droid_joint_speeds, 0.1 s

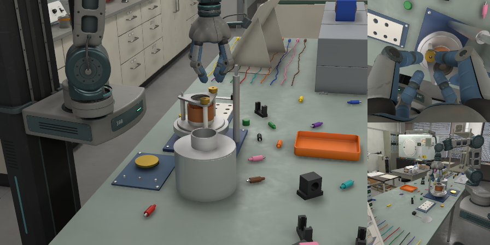R joints 49 -85 1 108 0 71 143, 429 64 181, 0 0 -100, -30 -95 0, 34, tips 0 -27 157, 27 0 157, 0 27 157, -27 0 158. Torso joints 578. Base. Camera 904 -1099 567, -40 83 -39, 91 42 -4

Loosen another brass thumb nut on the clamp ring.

[0.01, 0.04, -0.01, 0.00, -0.07, 0.03, 0.16, 0.79, 0.000, 0.000, 0.000, 0.000, 0.000, 0.000, 0.000, 0.000, 0.000, 0.000, 0.000, 0.000, 0.000, 0.000, 0.000, 0.00]
